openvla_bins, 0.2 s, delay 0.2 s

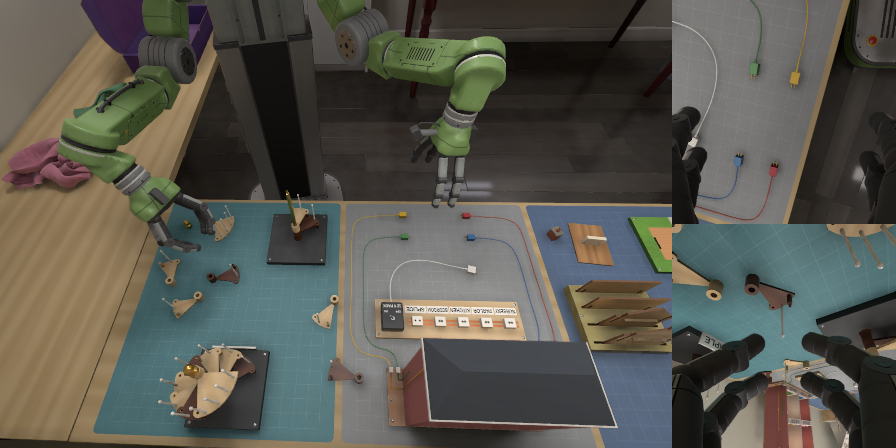R -289 28 710, 54 67 51, 50 -74 44, 28, tips 18 -22 146, 18 22 147, -18 21 146, -18 -22 147. L 219 -103 766, -11 66 75, -16 -75 64, 126, tips 18 74 147, 18 -74 147, -18 -74 147, -18 74 147. Base. Camera 734, -3 -54 -84

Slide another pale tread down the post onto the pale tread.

108 133 128 130 142 153 56 128 128 128 128 128 128 128 128 128 128 128 128 128 128 128 128 128 128 255 128 128 128 128 128 128 128 128 128 128 128 128 128 128 128
